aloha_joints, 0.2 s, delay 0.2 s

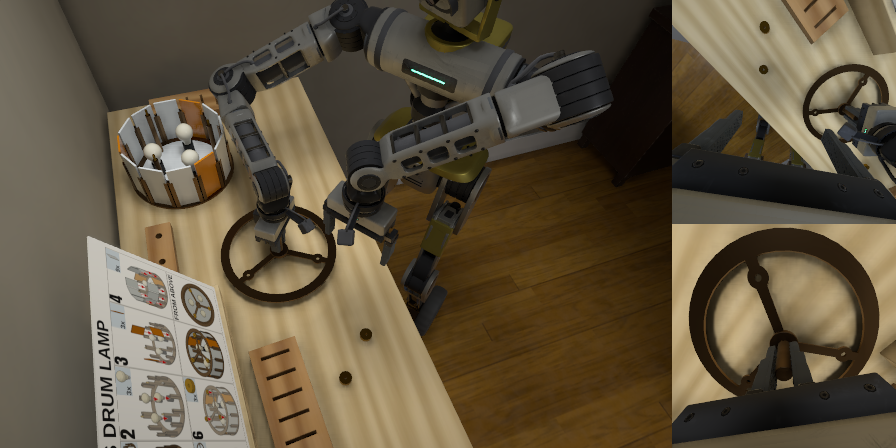R joints 62 39 -77 100 -112 88 135, 432 -156 55, 0 1 -100, 97 24 0, 18. L joints 132 8 -135 93 -43 61 -126, 441 49 247, 0 0 -100, 0 -100 0, 110. Torso joints 461. Base. Camera 874 255 969, -50 -29 -81, -55 84 4
[2.312, 0.144, -2.356, 1.625, -0.742, 1.060, -2.198, 1.00, 1.075, 0.676, -1.350, 1.737, -1.960, 1.532, 2.353, 0.16, 0.461, 0.000, 0.000, 0.000]

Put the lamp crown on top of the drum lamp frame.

[2.313, 0.144, -2.356, 1.628, -0.743, 1.058, -2.196, 1.00, 1.196, 0.790, -1.250, 1.863, -1.805, 1.687, 2.297, 0.00, 0.461, 0.000, 0.000, 0.000]
